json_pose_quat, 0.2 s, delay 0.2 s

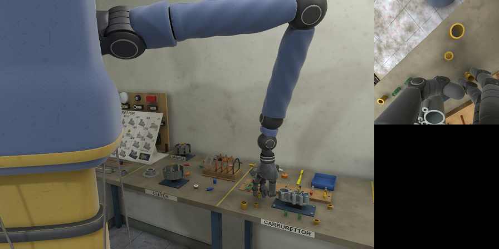R 178 -773 39, -2 -4 -100, 98 18 -2, 21, tips 0 31 124, 15 88 177, -15 62 179. Base. Camera -858 -369 632, 97 -7 -22, -8 -100 -4
{"arm": {"position": [0.178, -0.773, 0.039], "rotation": [0.006, 0.638, 0.770, -0.019], "gripper": 0.021, "thumb": [0.000, 0.031, 0.124], "index": [0.015, 0.088, 0.177], "middle": [-0.015, 0.062, 0.179]}, "base": [0.000, 0.000, 0.000]}

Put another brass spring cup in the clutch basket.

{"arm": {"position": [0.199, -0.749, 0.103], "rotation": [0.008, 0.602, 0.799, -0.018], "index": [0.015, 0.071, 0.182], "middle": [-0.015, 0.079, 0.176]}}
